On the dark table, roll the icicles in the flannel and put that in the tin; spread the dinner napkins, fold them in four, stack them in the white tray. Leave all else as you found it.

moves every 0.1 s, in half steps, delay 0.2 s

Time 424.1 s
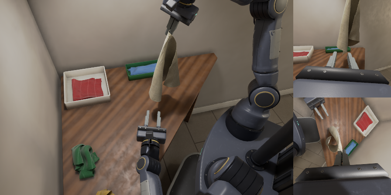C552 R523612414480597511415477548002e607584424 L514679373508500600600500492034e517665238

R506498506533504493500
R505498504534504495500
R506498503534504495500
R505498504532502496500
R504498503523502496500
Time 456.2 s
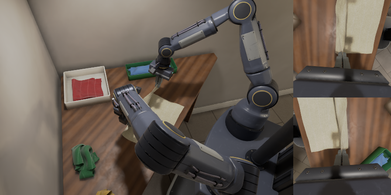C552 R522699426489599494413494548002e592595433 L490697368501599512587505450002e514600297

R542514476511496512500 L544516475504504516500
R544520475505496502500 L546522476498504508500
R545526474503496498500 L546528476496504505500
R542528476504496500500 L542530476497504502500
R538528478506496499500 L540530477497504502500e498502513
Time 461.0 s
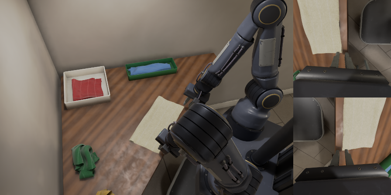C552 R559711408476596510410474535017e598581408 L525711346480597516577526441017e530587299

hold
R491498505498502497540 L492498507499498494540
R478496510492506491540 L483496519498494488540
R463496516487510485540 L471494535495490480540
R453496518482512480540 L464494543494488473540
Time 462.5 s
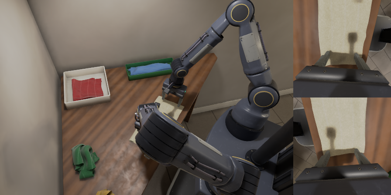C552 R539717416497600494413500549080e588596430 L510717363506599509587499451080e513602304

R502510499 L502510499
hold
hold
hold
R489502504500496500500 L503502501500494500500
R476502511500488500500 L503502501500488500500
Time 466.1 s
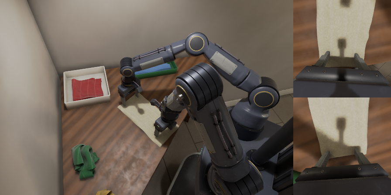C552 R486720418505600495429500429080e556634428 L528720376493599507571500571080e537593335

R500502475498478501500 L525502504500476500500
R505502476500480500500 L526502501499480498500
R513502474500488500500 L531502494497488495500
R522502474 L535502489495496491500
R528502477 L533502486494500490500
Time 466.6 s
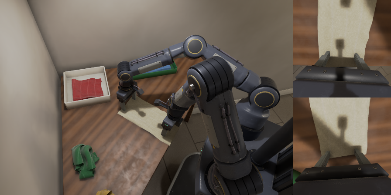C552 R485720412506600496446500416080e554634425 L534720378492600505554500584080e544592340

R529502482 L531500485495500491500
R519502489 L519500489497500495500
R509502495 L509500495
hold
hold
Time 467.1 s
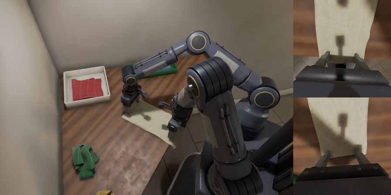C552 R490720407505600497448500415080e556630426 L542720375498600501552500585080e543592339

hold
hold
L501502497
hold
hold
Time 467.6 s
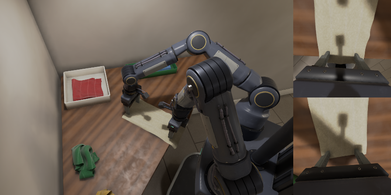C552 R490720407505600496447500415080e556630426 L542720375499600501552500585080e543592339

R503502498
hold
hold
hold
hold
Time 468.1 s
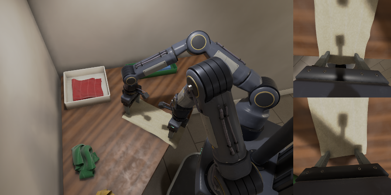C552 R490720407505600496447500415080e556630426 L542720375499600501552500585080e543592339

hold
hold
R503486498 L502486499
R505470497 L501470497
R508462498499504503500 L495464496499506503500
R513466499499510507500 L493468495501514506500
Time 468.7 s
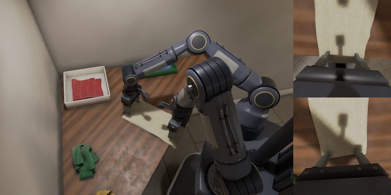C552 R490719407506600496447500415080e556629426 L542719375499600501552500585080e543591338

R519476501499518510500 L490476494501522511500
R525482500500524512500 L486484492501528513500
R528484500501528513500 L484486493501532513500
R528484500501528513500 L483488491502532515500
R528486500499526514500 L483488491502532515500
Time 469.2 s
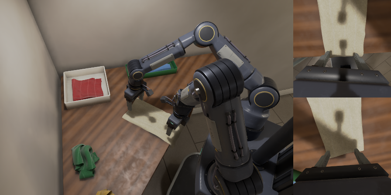C552 R494712407498600496437495422080e563620429 L539712374492600502565503576080e546587332

R528486500499526514500 L485488490499532514500
R528486500501528513500 L483488491502532515500
R528486500501526513500 L482488489502532515500
R528486500498526513500 L484488488501532513500
R528484500498526513500 L483488491501530513500
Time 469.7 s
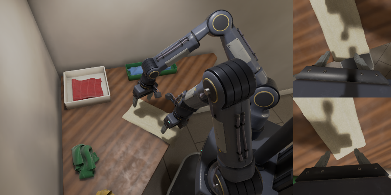C552 R501708407484599498420486441080e573608430 L534709372480598508584513553080e550583328

R528486500501526513500 L484488493502530515500
R527486499501528513500 L484490493502532515500
R526488497501528513500 L484490493502532515500
R526490497501526513500 L485492494500530516500
R528492493499526514500 L488494495500530516500e532496512
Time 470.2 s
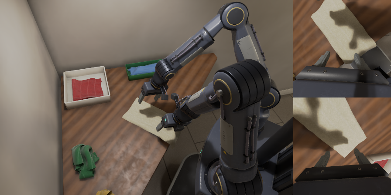C552 R509705407471596503411474464080e582597425 L530706369470594517594525525080e555581325

R530494492498526517500e517468456 L487494498499530519500e532498516
R528496489497522520500 L489496497497528520500e520502516
R529498486497520520500 L490498499498526522500e495504507
R526500485495518516500e504478434 L491498500499520519500e478504501
R524504486495514512500e502490467 L495498503499516514500
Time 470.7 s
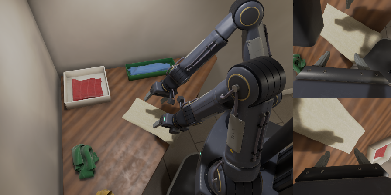C552 R517703405456589511410458487080e587586408 L525705368460588526591542495080e562580328

R524506489497512511500e501500506 L497498502499516514500
R521504488497514515500e503510537 L495500503498518517500
R523502485496518518500e499516547 L493502504497522520500
R529502479496520521500e489518541 L493502504497524523500
R530504476495520524500e477522529 L494502506497526523500
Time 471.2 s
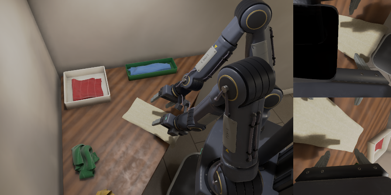C552 R523704402446583515416446501080e588586410 L523705369452581533581556480080e556582330

R531506478495520524500e467526514 L494502506497526523500
R529504479494520522500 L494502506497526523500
R526502481495518519500 L496502505499522519500
R520504486496512514500 L497502502499516514500
R513502490498508508500 L498500501499510510500
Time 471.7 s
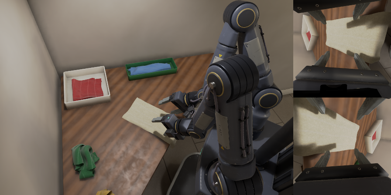C552 R531705396434572522431430518080e579593413 L521706371445572543560570460080e552586336

hold
hold
hold
B497500500
B486500500
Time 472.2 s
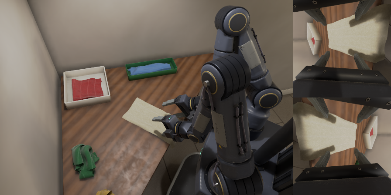C552 R534706394431568524436427523080e576595412 L521706371444569546553573456080e551588338

R503498498501500502500 B470500500
R507496496 B457500500
B451500500
L500500500 B451500500
B459500500
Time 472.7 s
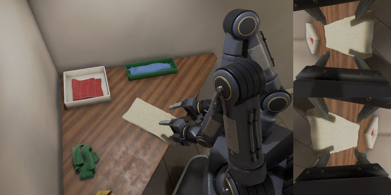C552 R544706389431568525436427523080e586595406 L531706366444569546553573456080e562587332

B475500500
B490500500
hold
hold
hold
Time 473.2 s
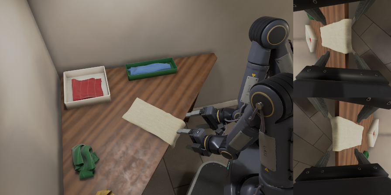C552 R560705380431568525436426523080e601595398 L547706357444568546553573457080e577588324

hold
R497512499500500500496 L498512501500500500496
R490526503 L492526507
R487536505 L487536510
R486540503 L488538511501500502500
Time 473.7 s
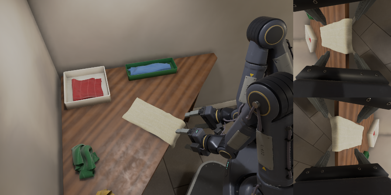C552 R559707380431568525436427523080e600596398 L546707357444569546553573456080e576589325

R484542504 L488540511501502502497
R483540507 L485542511e474546540
R483538507 L483538510
R481536511 L481534511
R481526511 L480524509
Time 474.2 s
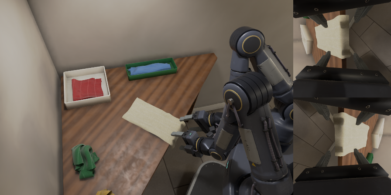C552 R554718382431568525436427523076e589607400 L542718360444568546553573456074e568600336

R483512510 L483512510
R483502510 L483504510
R484498509 L484500509
R484500509 L484500509
R486502508 L486502508
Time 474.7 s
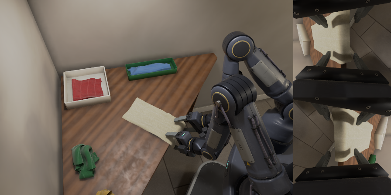C552 R548724385431568525436427523076e586613403 L536724364444568546553573456074e563606338

L491500505
R498498501
hold
hold
hold
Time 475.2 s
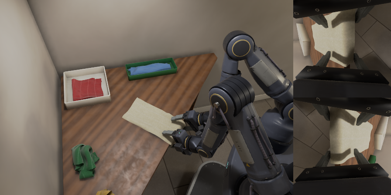C552 R546724387431568525436427523076e587613404 L533724365444568546552573456074e562606338

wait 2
R500496500 L500496500e505498502
R498490501 L498490501e508494498
R502488499 L500488500e506490494
R506490494 L504488495e506492494
R506488494 L508488493e506492494
R507486496 L509488495e506492494
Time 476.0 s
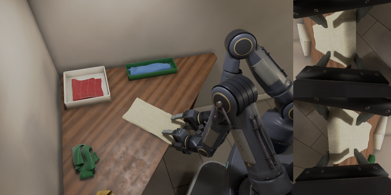C552 R546723387431568525436427523076e588611403 L533723365444568547552573456074e563604337

R507486496 L507486496e507490492
R506486494 L505486497
R504486495 L505486497
R503486498 L503486498
R502486499 L502486499
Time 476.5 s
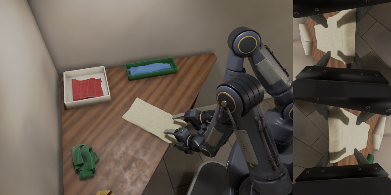C552 R547720386431568525436427523076e590608403 L535720365444568546552573456074e565601335

R500486500 L500486500
R500486500 L500486500
R500486500 L500486500
hold
L501496497
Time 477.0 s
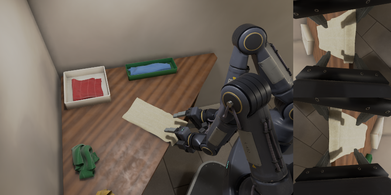C552 R547716386431568525436427523076e593605402 L535716365444568546553573456074e567598332

hold
hold
R502494499e505492493 L505494497
R502488499 L509490495
R503486498 L509488495
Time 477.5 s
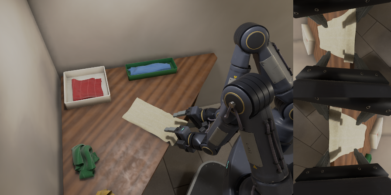C552 R547715386431568525436427523076e594604402 L535715364444568546552573456074e567597331

R502486499 L507488496
R500486500 L505486497
R500486500 L505484497
R499488498 L505484497
R499488498 L503486498
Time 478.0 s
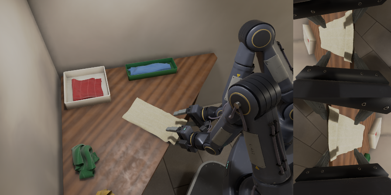C552 R547711386431568525436427523076e597600401 L537712363444568546553573456074e570593328

L502492499
hold
hold
hold
R502498499 L500504500
L500508500e497510515
